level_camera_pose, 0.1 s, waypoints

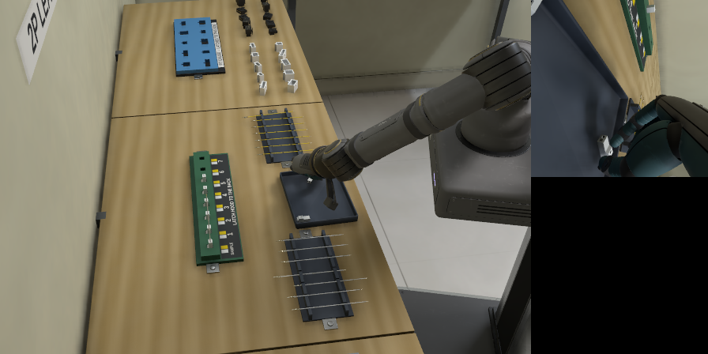R 101 828 1030, 30 78 56, -88 -1 48, 6, tips 12 26 104, 13 52 105, 6 36 62. Base. Camera 1647, 0 63 78, 100 0 0
R525707508530578556412499548006t500500500i500500500m500500500 B500500500

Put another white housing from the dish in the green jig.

R525708508529577556412499548000t500504500i500496500m499500500 B501500500
